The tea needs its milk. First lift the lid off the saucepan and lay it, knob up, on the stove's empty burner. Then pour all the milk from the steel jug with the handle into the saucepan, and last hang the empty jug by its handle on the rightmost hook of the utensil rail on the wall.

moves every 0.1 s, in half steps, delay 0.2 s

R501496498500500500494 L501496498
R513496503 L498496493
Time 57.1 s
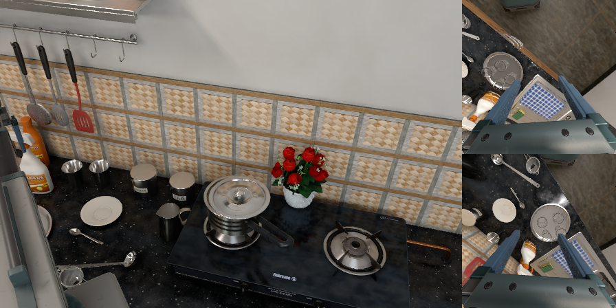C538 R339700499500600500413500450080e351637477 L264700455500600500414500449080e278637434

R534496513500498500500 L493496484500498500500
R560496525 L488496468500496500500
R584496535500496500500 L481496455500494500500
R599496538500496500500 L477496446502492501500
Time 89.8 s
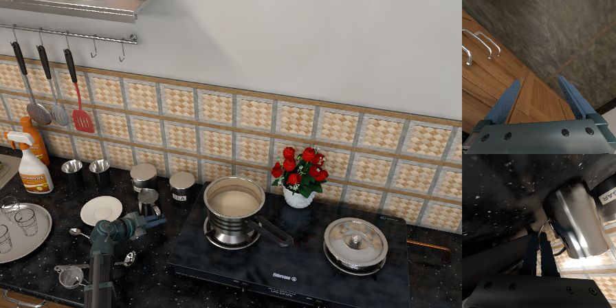C538 R443782515563542566455450574005e409755449 L257818438500600500418500442080e272755418

hold
hold
R500490497 L500492500
R500476497e500482500 L500478500e499482502
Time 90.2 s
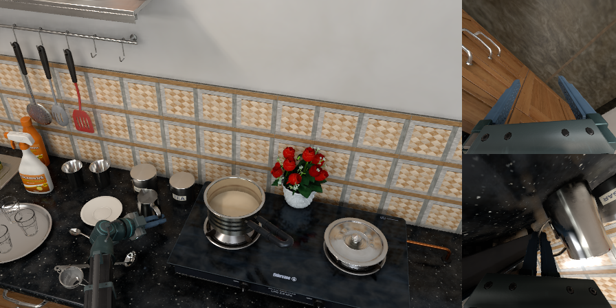C538 R443782515563542565455451575005e409755449 L257818438500600500418500442080e272755418

R500462497e499468502 L501464498e499468502
R500456497e499460502 L500456497e498460499
R500462497e499468502 L500464497e497468500
hold
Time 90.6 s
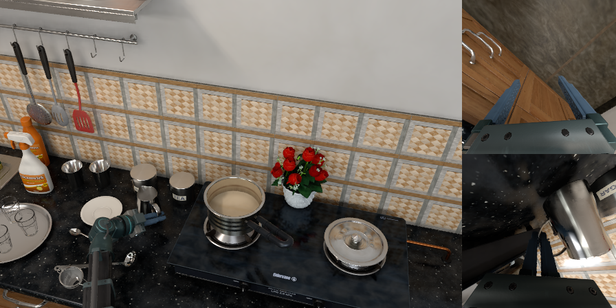C538 R443776515563542565455450575005e409750449 L257812438500600500418500442080e272750418

L501494498
R500496500
hold
hold
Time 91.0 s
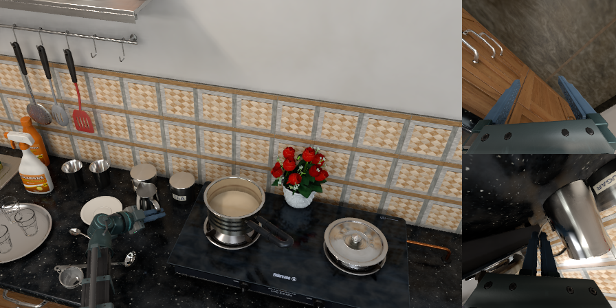C538 R443775515563542566455450574005e409748449 L257811438500600500418500442080e272748418

R500494497503500503500
R500490497 L501490498
R500480497e499486502 L501482498e497486500
R500470497e499474502 L500470497e497474500
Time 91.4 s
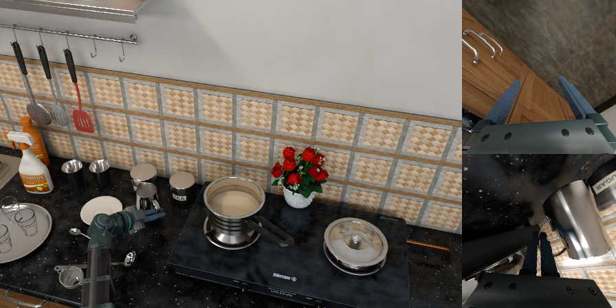C538 R443774515563542566456450574005e409748449 L257811438500600500418500442080e272748418

R500460497e499466502 L498462499e497466500
R500452497e499460502 L498452499e499460502
R500444497e497456500 L501444498e499456502
R501436498e496454499 L501436498e500454500
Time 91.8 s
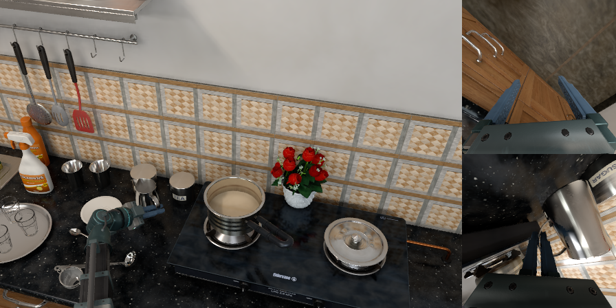C538 R443767515563542566456450574005e409741449 L257804438500600500418500442080e272741418

R501436498e497454500 L501436498e499454502
R500442497e497454500 L500438497e497454500
R500444497e497454500 L500436497e497454500
R500444497e497454503 L500436497e497454500
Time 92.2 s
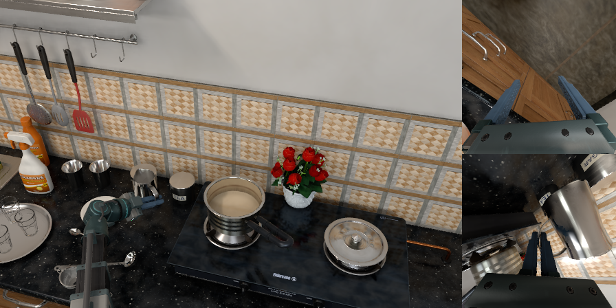C538 R443755515563540566455449574005e408731449 L257792438500600500418500442080e272731418

R501444498e497454503 L501438498e499454502
R500444497e497454503 L501438498e499454502
R500446497e497454503 L500438500e499454502
R500446497e497454503 L498438499e499454502
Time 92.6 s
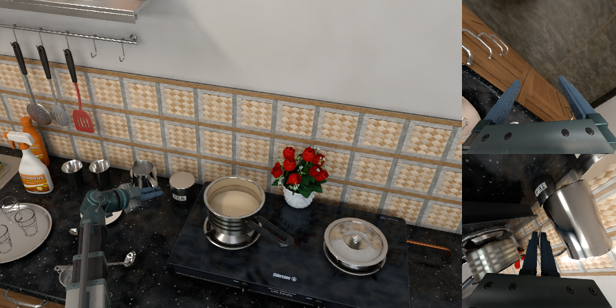C538 R443746515563540566455449574005e408721449 L257784438500600500418500442080e272721418

R501442498e497454503 L500436497e497454500
R501444498e497456503 L500438497e498456499
R500444497e497456503 L501438498e499456502
R500444497e496454502 L501436498e499454502
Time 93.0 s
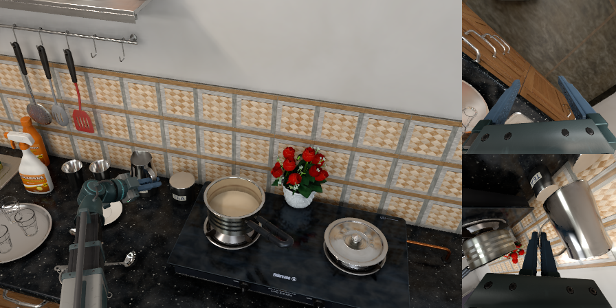C538 R443735515563540566455449574005e408711449 L257772438500600500418500442080e272711418

R500444497e497454503 L501438498e499454502
R500444497e497454503 L500438497e499454502
R500444497e497454503 L500438497e497454500
R500444497e497454503 L500438497e497454500
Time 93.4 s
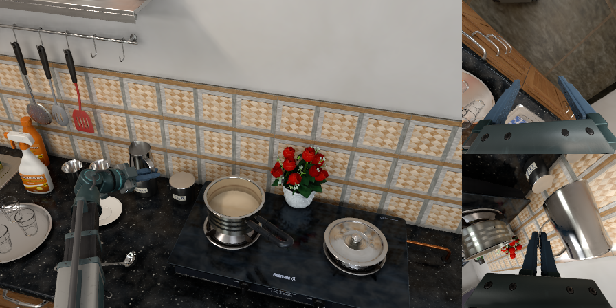C538 R443726515563540566455449574005e408701449 L257764438500600500418500442080e272701418

R501450498e499454504 L501442498e499454502
R501458498e500456506 L501452498e499456502
R500470497e499468504 L501464498e499468502
R500482497e497486503 L500482497e499486502
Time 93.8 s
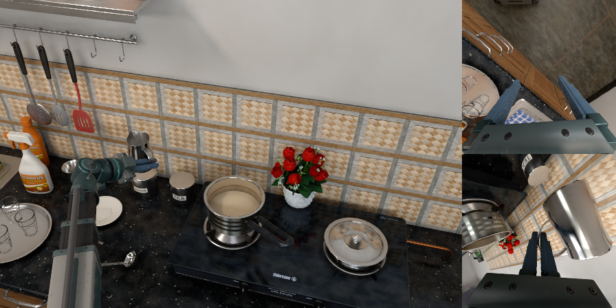C538 R443717515563542566455450574005e409691449 L257754438500600500418500442080e272691418

hold
hold
hold
hold
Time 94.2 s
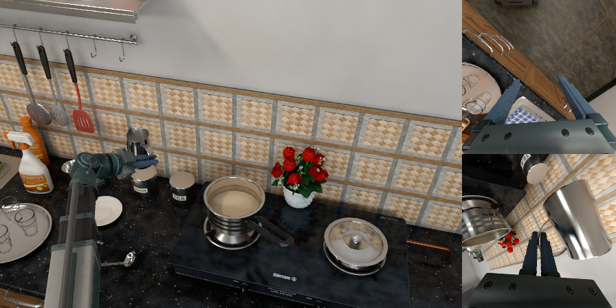C538 R443716515563542566456450574005e409689449 L257752438500600500418500442080e272689418

R509496468500506500500
R519496435498512499500
R529498404494516495500
R538500391487520491500
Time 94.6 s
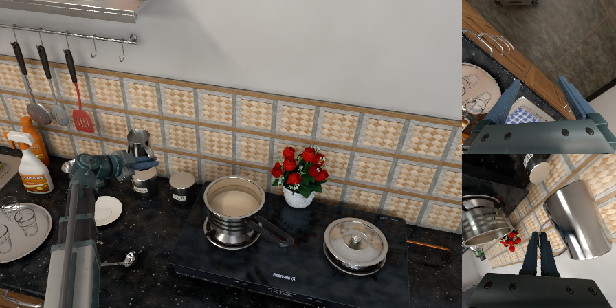C538 R445716509566542563458451577005e409689445 L257752438500600500418500442080e272689418

R546500384481524489500
R552498387479526487500
R558496389476528488500
R563492396475528486500
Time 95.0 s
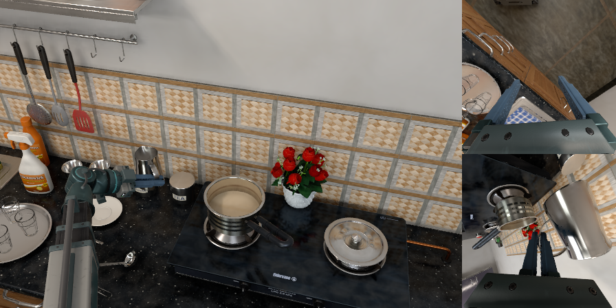C538 R454716486578543546468465588005e411689433 L257752438500600500418500442080e272689418

R566490407474526488500
R570488415475526489500
R573486423475528489500
R576482433472526489500
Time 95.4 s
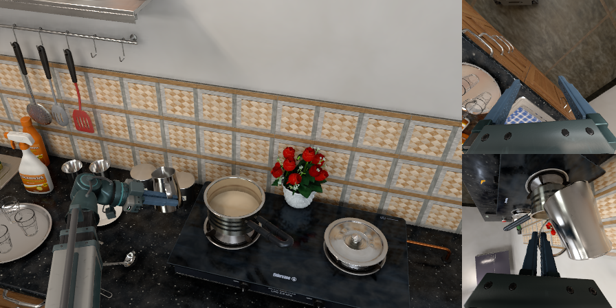C538 R468715466588542521483486598005e416689428 L257752438500600500418500442080e272689418

R582480447471524491500
R589480455470524492500
R594478464471524494500
R595476476470522495500
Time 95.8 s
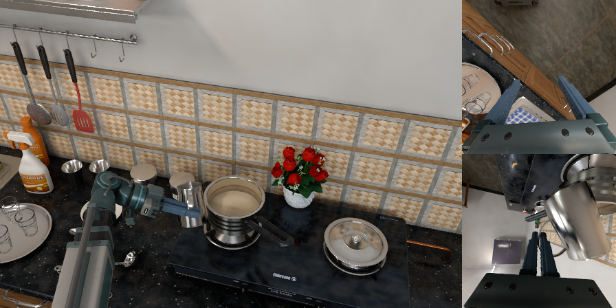C538 R485713455593537496501508600005e428689432 L257752438500600500418500442080e272689418

R592474491467518495500
R580472505466514497500
R552474516466506500500
R523478522466500503500
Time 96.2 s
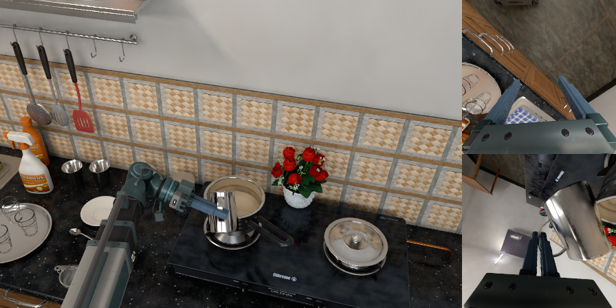C538 R504708452592530474516532593005e443689443 L257752438500600500418500442080e272689418

R506480524471496504500
R503484521475496505500
R503486518479496503500
R503486515482498503500
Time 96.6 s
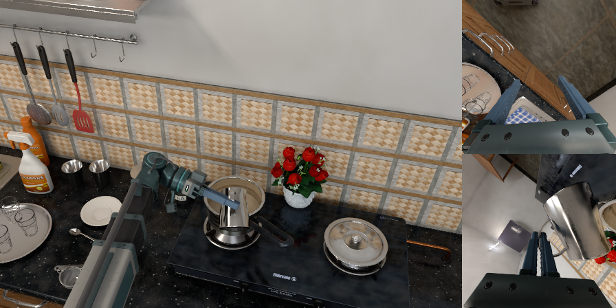C538 R507705457592525469514553584005e446689451 L257752438499600500418500442080e272689418

R502488513485498503500
R502490510485498503500
R503490508485498503500
R502490510485500503500
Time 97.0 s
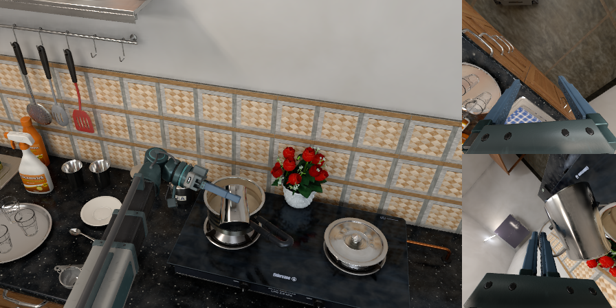C538 R508704461592523467511564576005e447689456 L257752438499600500418500442080e272689418

R504490511487500502500
R502490513487498502500
R504490511486498504500
R504490511486500504500
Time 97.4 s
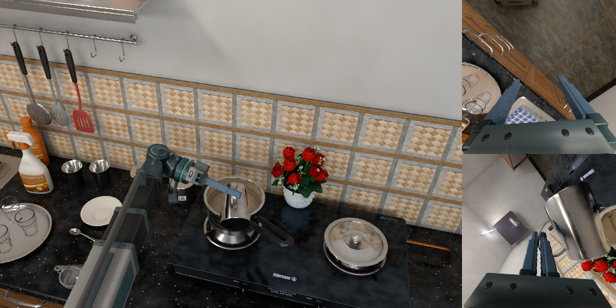C538 R508702463591521465510572569005e448689460 L257752438499600500418500442080e272689418

R504490511486500504500
R502490513486498504500
R502490513485498503500
R502490513485500503500
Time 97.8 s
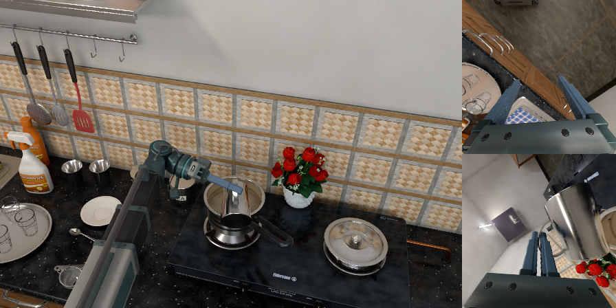C538 R509701467591519464507580560005e448689464 L257752438499600500418500442080e272689418

R502490513486500504500
R504490514487500502500
R503490515486500504500
R503490515485500503500
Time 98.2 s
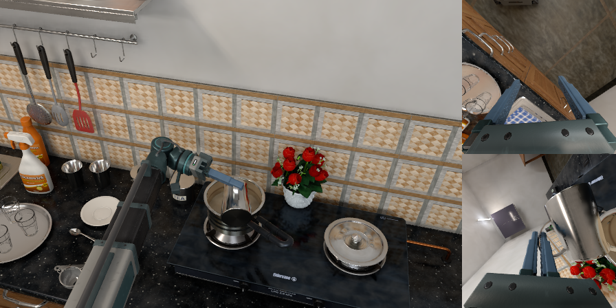C538 R510700470591517462505586551005e449689468 L257752438499600500418500442080e272689418

R501488517485500503500
R503488518485500503500
R503488518485500503500
R503488518483500504500
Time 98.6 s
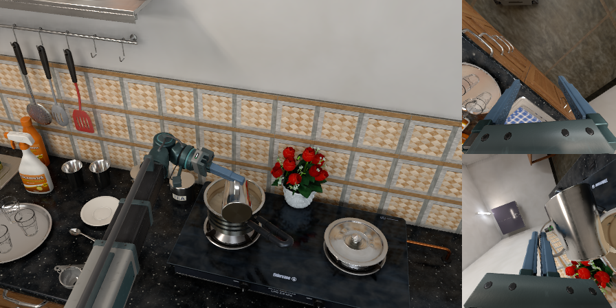C538 R510699474590515460503591541005e450689474 L257752438499600500418500442080e272689418

R503486521482500503500
R502484525479500503500
R502480531476500503500
R502480531476500503500
